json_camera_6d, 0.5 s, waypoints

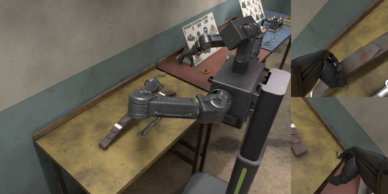R 259 -208 1703, -1 79 61, -90 -27 34, 58, tips 12 4 105, 18 75 105, 4 74 105, -10 75 102, -23 76 91. L -22 43 1471, 1 80 61, 78 37 -51, 13, tips 14 -21 90, 15 -57 91, 5 -37 60, -8 -34 53, -18 -33 48. Base. Camera 1038, 1 -79 -61
{"right": {"position": [0.259, -0.208, 1.703], "rotation": [-0.439, 0.548, -0.712, -0.898, -0.274, 0.343], "gripper": 0.058, "thumb": [0.012, 0.004, 0.105], "index": [0.018, 0.075, 0.105], "middle": [0.004, 0.074, 0.105], "ring": [-0.010, 0.075, 0.102], "little": [-0.023, 0.076, 0.091]}, "left": {"position": [-0.022, 0.043, 1.471], "rotation": [0.631, -0.476, 0.612, 0.775, 0.374, -0.509], "gripper": 0.013, "thumb": [0.014, -0.021, 0.090], "index": [0.015, -0.057, 0.091], "middle": [0.005, -0.037, 0.060], "ring": [-0.008, -0.034, 0.053], "little": [-0.018, -0.033, 0.048]}, "base": [0.000, 0.000, 0.000]}

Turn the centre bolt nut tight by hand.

{"right": {"position": [0.260, -0.208, 1.704], "rotation": [-0.439, 0.548, -0.712, -0.898, -0.274, 0.343], "gripper": 0.058, "thumb": [0.013, 0.004, 0.105], "index": [0.018, 0.075, 0.105], "middle": [0.004, 0.074, 0.105], "ring": [-0.010, 0.075, 0.102], "little": [-0.023, 0.077, 0.092]}, "left": {"position": [-0.022, 0.041, 1.471], "rotation": [0.356, -0.569, 0.741, 0.934, 0.219, -0.281], "gripper": 0.008, "thumb": [0.014, -0.022, 0.090], "index": [0.015, -0.048, 0.092], "middle": [0.005, -0.037, 0.062], "ring": [-0.009, -0.034, 0.055], "little": [-0.018, -0.033, 0.050]}, "base": [0.000, 0.000, 0.000]}
